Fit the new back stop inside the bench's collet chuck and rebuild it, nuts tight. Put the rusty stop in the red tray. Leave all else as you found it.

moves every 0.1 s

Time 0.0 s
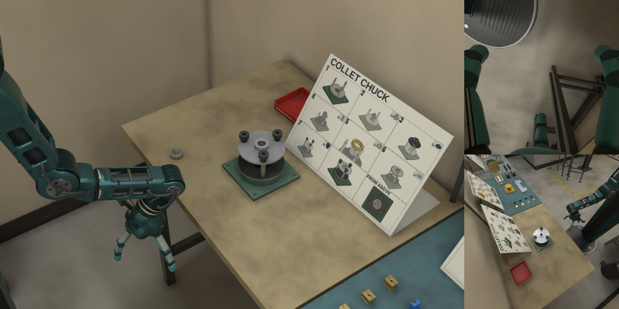C545 R444828495500600500596500529148t500416653i573542653m427542653e404743481

hold
R500497500501498497500
R499492500502495493500
R499486499503492489500
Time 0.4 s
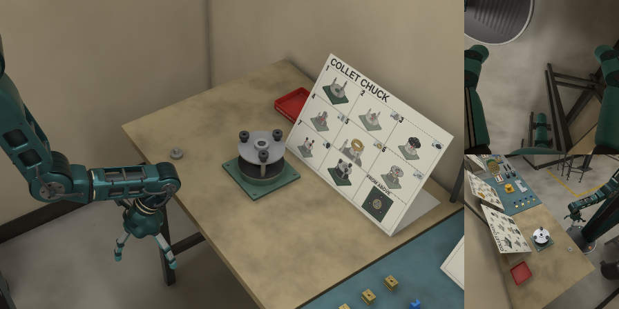C545 R444826495506600502594494533148t500416653i573542653m427542653e400744480

R501480499503489487500
R504477499502487486500
R508475499501486487500
R511474499499485488500
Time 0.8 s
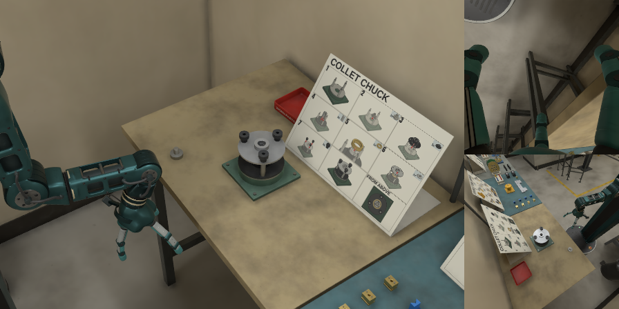C545 R447816495524597508583475550148t500416653i573542653m427542653e388746476

R513473498498484488500
R515473498497484489500
R516472498496484490500
R518472499494484491500
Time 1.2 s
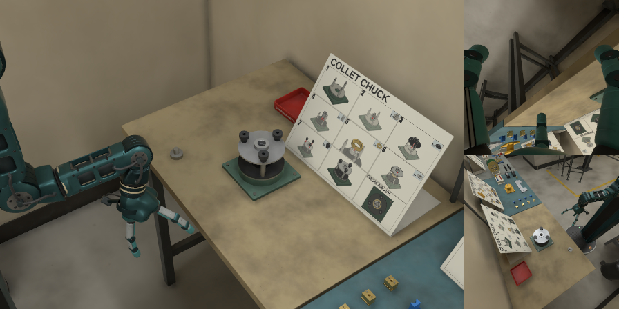C545 R453804494536593511565467569148t500416653i573542653m427542653e384746474

R519472498493483492500
R521472498492483493500
R522472498492483494500
R523473498491484496500
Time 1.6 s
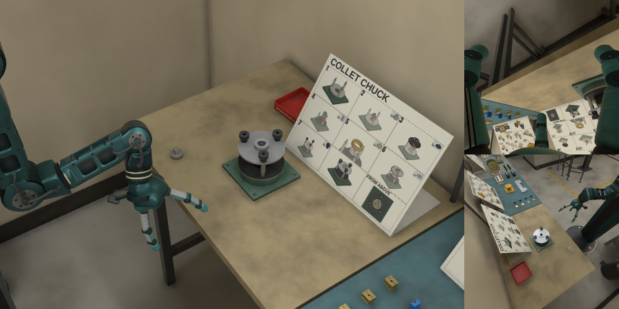C545 R461794494542590511545469584148t500416653i573542653m427542653e386746475

R524473497491484498500
R524473498491483499500
R524475498490483501500
R523476498490483503500
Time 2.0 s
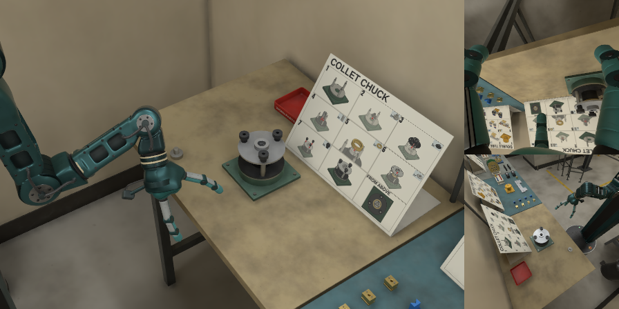C545 R472782493539592508520483596148t500416653i573542653m427542653e394745479

R523477498491484505500
R522479498492484507500
R520480498492484508500
R519481498493485509500
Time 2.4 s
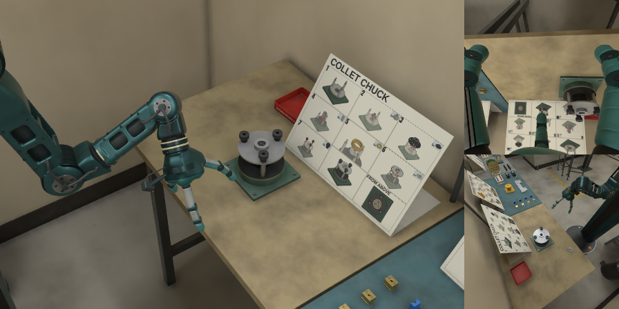C545 R481773492528596505498495600148t500416653i573542653m427542653e406743483

R517483499493485511500
R516485499494485512500
R515486499495486512500
R514487498496486512500
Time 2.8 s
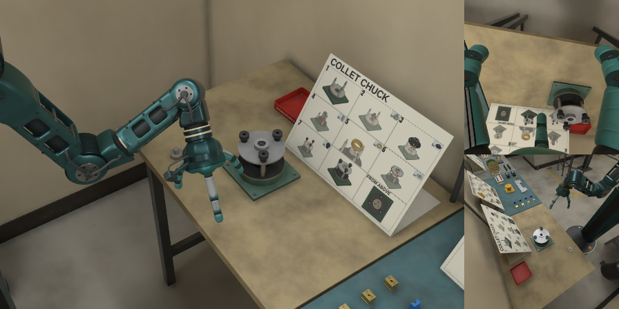C545 R487767491510599502477501597148t500416653i573542653m427542653e419738487

R513488499497486512500
R511490499498486509500
R509492499499486504500
R506494499500489501500
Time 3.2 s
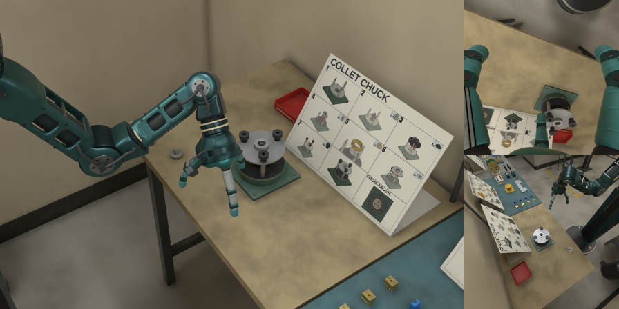C545 R491763491499600500458500591148t500416653i573542653m427542653e427734489

hold
R500499500500499499500
hold
hold
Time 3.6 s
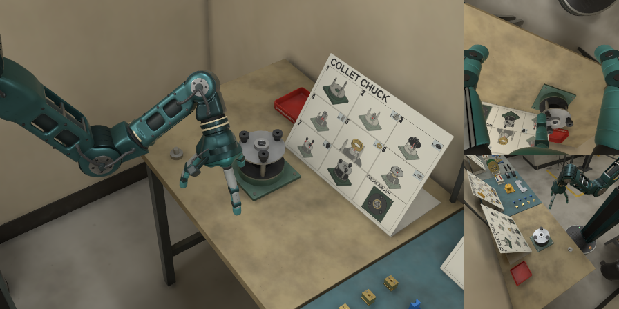C545 R491762491500600500456500590148t500416653i573542653m427542653e427734488

B504500504
B515500516
R501501501 B530501532
R504502503 B544502547
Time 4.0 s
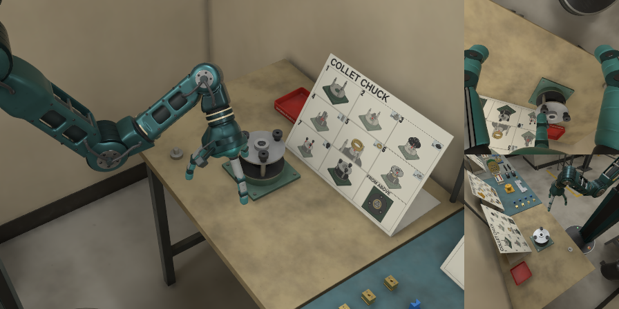C545 R494762497501600500452500588148t500416653i573542653m427542653e432734493

B555503557
R505503504 B561503563
B562504564
B557503561
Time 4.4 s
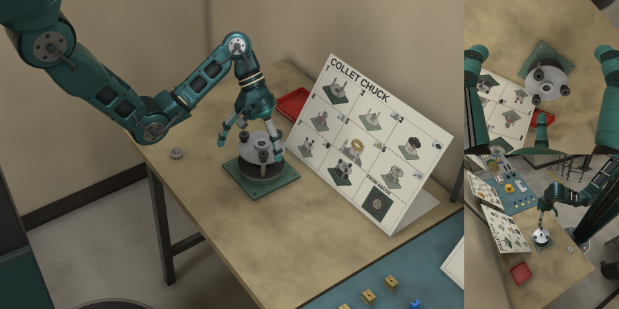C545 R513763534500600500436500576148t500416653i573542653m427542653e449734513

R496498500 B549503552
B538502539
B524501524
R499499497 B510500508
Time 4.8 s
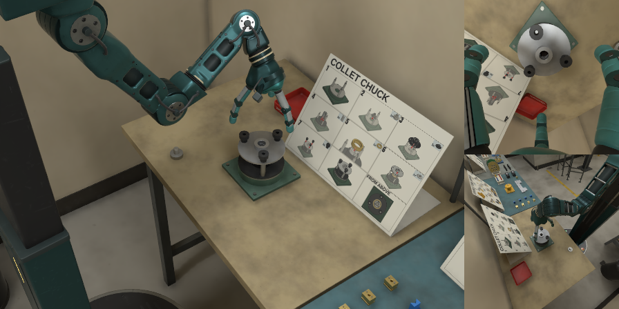C545 R519763554500600499428500570148t500416653i573542653m427542653e458734529

hold
hold
R498498498
hold
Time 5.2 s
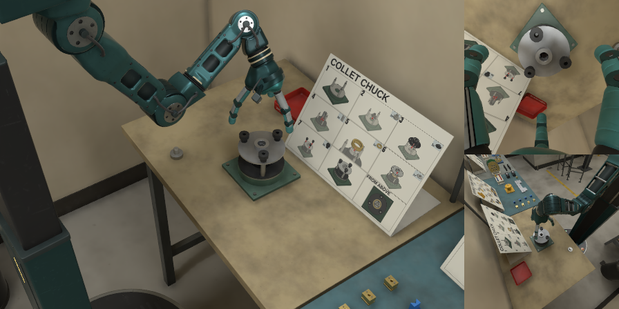C545 R518762552500600500428500570148t500416653i573542653m427542653e459734529

hold
hold
R500500499
hold
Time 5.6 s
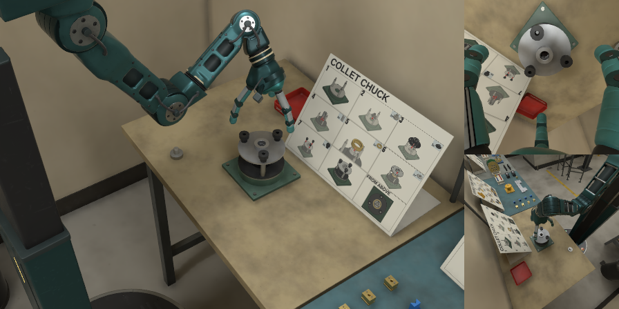C545 R519763553500600500428500570148t500416653i573542653m427542653e459734529

hold
R501502501500502500500t500501500i499500500m501500500
R503505503500504500500t500507500i494497500m506497500
R504506503500504500500t500512500i490494500m510494500
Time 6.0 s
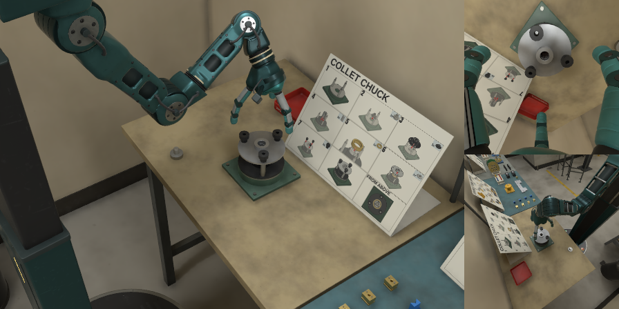C545 R519763553500600500430500572147t500418653i571541653m429541653e459733529

R503505502500504500500t500511500i490494500m510494500
R504506503500506500500t500508500i491495500m509495500
R505508503500508500500t500505500i491495500m509495500
R505510504500509500500t500505500i491495500m509495500
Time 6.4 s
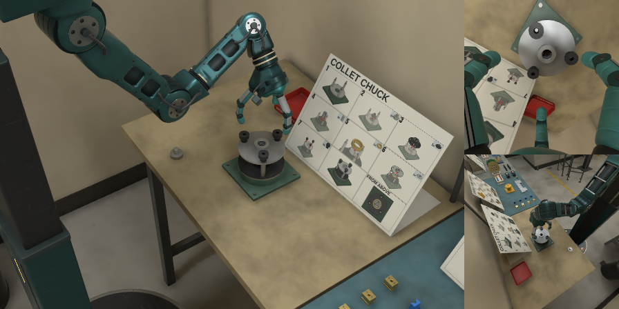C545 R521767554500600500438500578116t500432653i557533653m443533653e461732530

R505511504500509500500t500506500i491495500m509495500
R506511505500508500500t500507500i491495500m509495500
R506510505500508500500t500508500i490494500m510494500
R506510505501509500500t500508500i490494500m510494500
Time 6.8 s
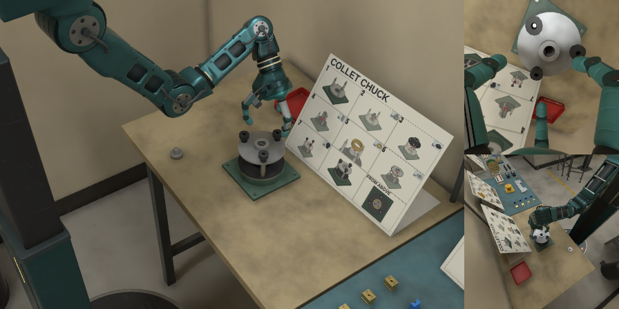C545 R523771556500600499448500585093t500441653i545526653m455526653e463730532

R506510504501509499500t500508500i490494500m510494500
R506510504500509500500t500508500i490494500m510494500
R505510504500508500500t500508500i489494500m511494500
R506509505500508500500t500510500i489494500m511494500
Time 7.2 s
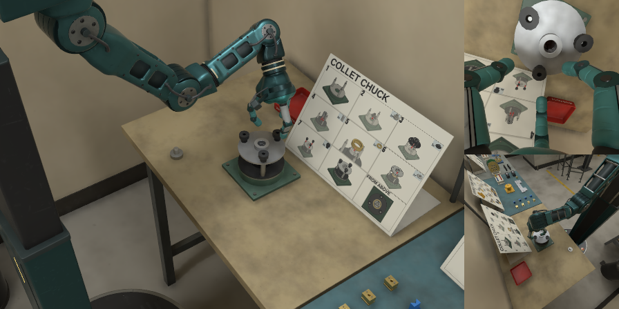C545 R525776558500600500459500591067t500451653i533519653m467519653e466727534

R505510504500508500500t500512500i489494500m511494500
R505508503500507500500t500512500i493496500m507496500
R503506502500505500500t500513499i495497499m505497499
R503504502500504499500t500513499i496498499m504498499
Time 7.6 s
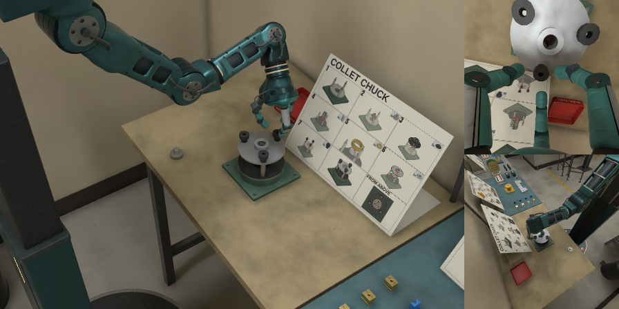C545 R527779559500600500467500594046t500464653i525514653m475514653e469724536

R502504502500504499500t500504499i494496498m506496498
Rt500513495i479488491m521488491
Rt500503500i500500501m500500501
Rt500508498i493496497m507496497
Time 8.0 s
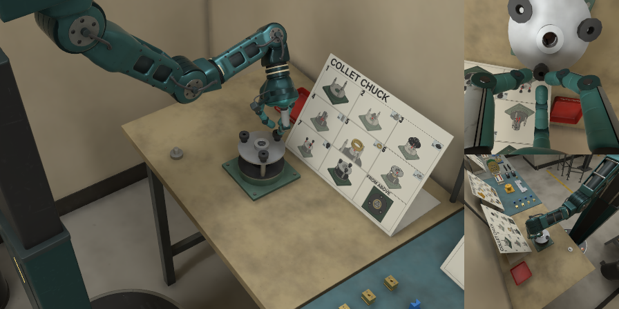C545 R528780560500600500470500595021t500476650i514508650m486508650e470723537

Rt500498503i510506504m490506504
R500501499t500498502i504502502m496502502
R500508500t500498502
R501514500t500504498i494496498m506496498
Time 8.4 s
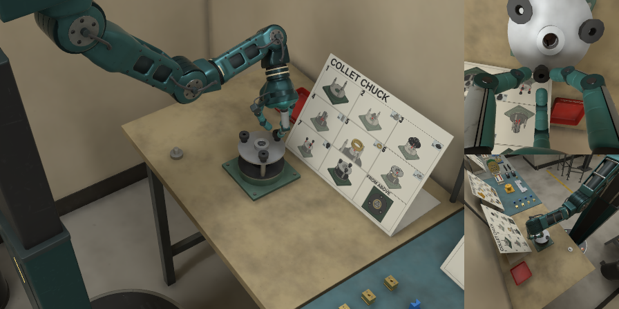C545 R528781560500600500470500595029t500475652i519511652m481511652e470723537

R501513501t500502500i500500501m500500501
R502508500t500505499i495497498m505497498
R509504499t500505498i494497497m505497497
R516503496t500500501i503502502m497502502
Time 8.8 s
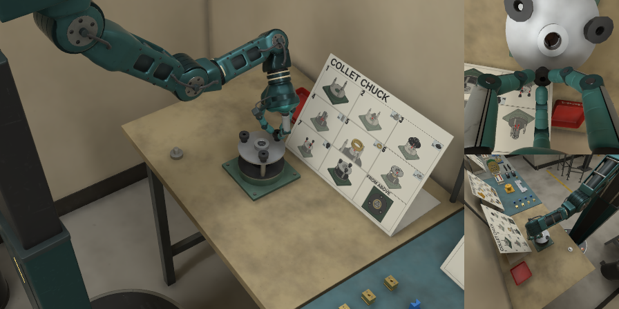C545 R529784560500600500470500595021t500481650i518511651m486508650e471722537

R515502489i503502502
R509504484m494503503
R498506487i494497499
R489506494i492496499m499500500
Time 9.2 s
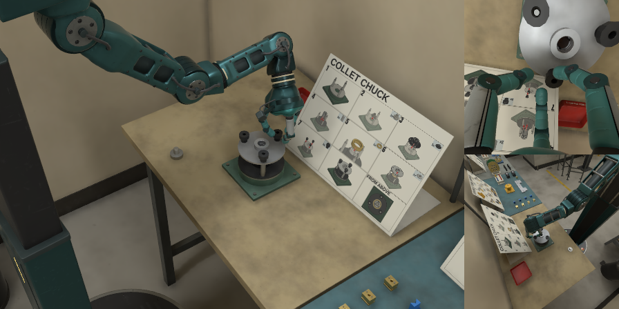C545 R530784556500600500470500595030t500478653i522513653m481511653e472723535

R483505500i493496500
R482501503i495497500
R479500507500500501500i499500500
R478501511m507496498
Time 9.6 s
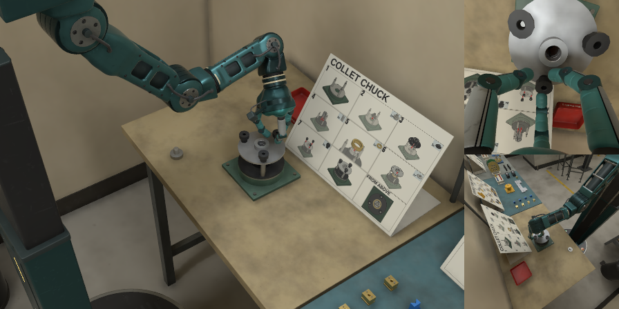C545 R525784557501600501471500596034t500478653i517510653m470517656e467727534

R487502513i502501500m512493496
R501501513m515491495
R510499513m512493495
R513499512
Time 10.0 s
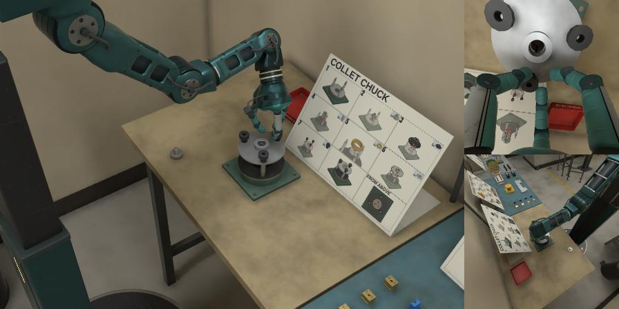C545 R523785562499600499471500596026t500476653i519511653m484509651e468724538

R518499514m499500500
R520500514t500507498m496502502
R516500506t500511496
R510501494t500514496m497502502
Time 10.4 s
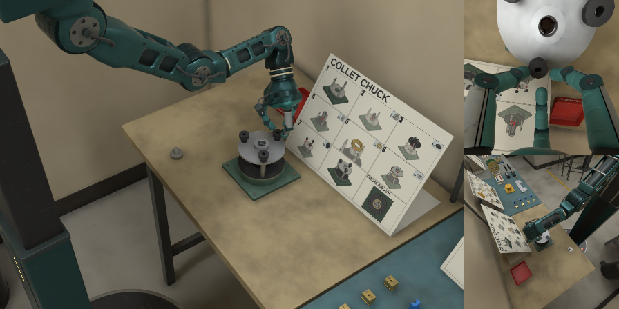C545 R531785564500600500471500596028t500475653i519511653m482510652e474717541

R506500486t500511496m498501501
R504499483t500507497
R503499478t500502499i497498499
R502500476t500496502i493496498
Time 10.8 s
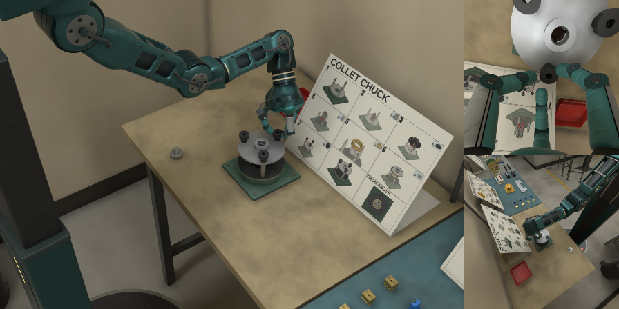C545 R531784558499600500470499596031t500483650i528516655m481511653e474720537

R496501484t500495502i489494496
R489500496i487493495
R484500503i489494495
R482500505i493496497
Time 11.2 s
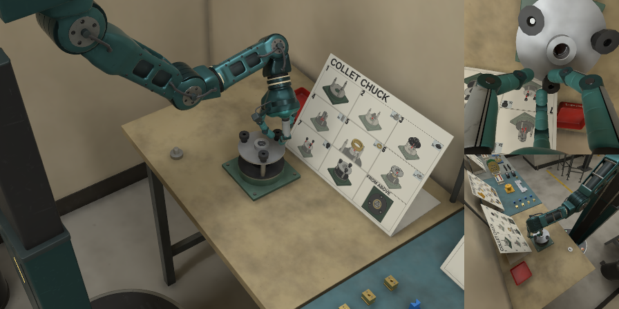C545 R528784555501600500471500596027t500479652i515509651m477513654e469726534

R479501508i499499500
R478501510i503502502m507496498
R488501511i505503502m512493496
R502501512m514492495
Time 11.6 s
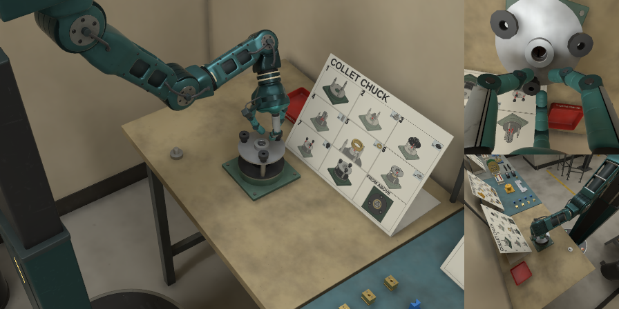C545 R522784560501600500471500596030t500479652i517510652m475514654e465727535

R511500513m512493496
R512500513m507496497
R517500514t500502500m501500500
R520500514m496502501
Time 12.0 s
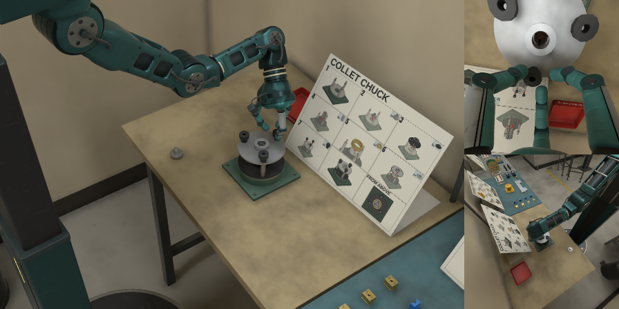C545 R526784563499600499471501596029t500469655i519511652m486508650e471721540

R517501506t500511497m495503502
R511502495t500514496
R506501486t500512496
R504499483
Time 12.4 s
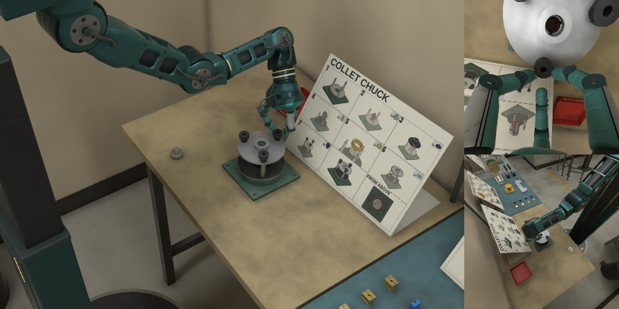C545 R532785562500600500470500595027t500482651i523513653m482511652e474719539

R503499478
R502500476t500497501i493496498
R496501484t500495502i489494497
R490501495i487492496
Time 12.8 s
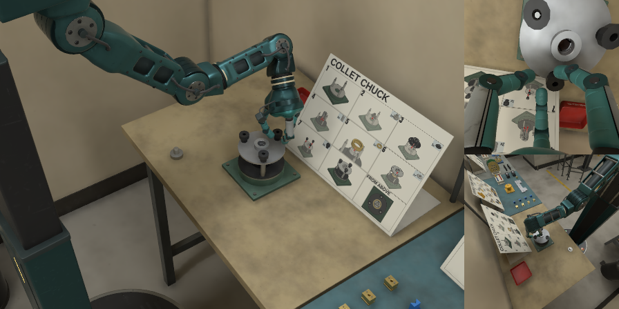C545 R530784555500600500471500596028t500480652i522513653m482511652e472723535

R490500502t500497501i489493496
R494500503i492496497
Ri495497498
hold
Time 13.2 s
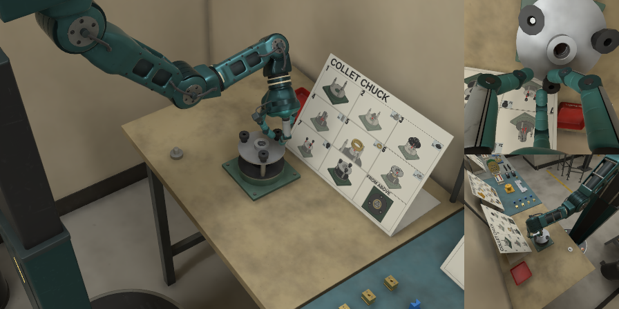C545 R529784555500600500471500596027t500478653i516509651m479512653e469725534

Ri498499499
R496500502i499499500m504498499
R491500503
R484500505i501500500m505497499
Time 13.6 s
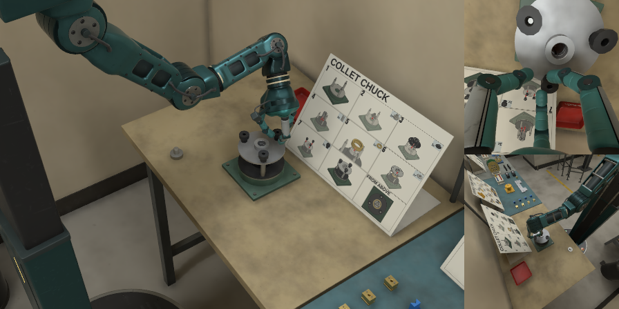C545 R528784556501600500471500596027t500478653i515509651m477513654e469726534

R479501507i502501501
R480502509i504502501m510494497
R491502511m514492495
R503501512m515491494
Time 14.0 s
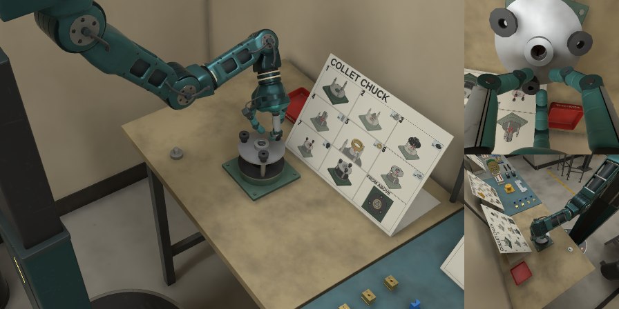C545 R523784560500600500470500596029t500478653i518510652m478513654e466727535

R511500512m511493495
R513500512
R518500514t500503499
R520500513t500508498m499500500
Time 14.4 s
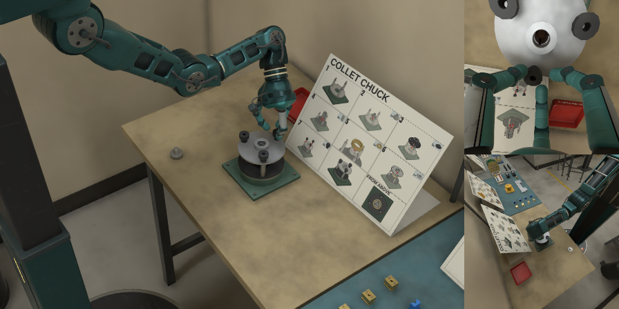C545 R526784563499600499471501596028t500469655i519511652m488507649e471720540

R516501504t500512496m495503502
R509501493t500514496m493504503
R505500486t500511497
R504499482t500506498
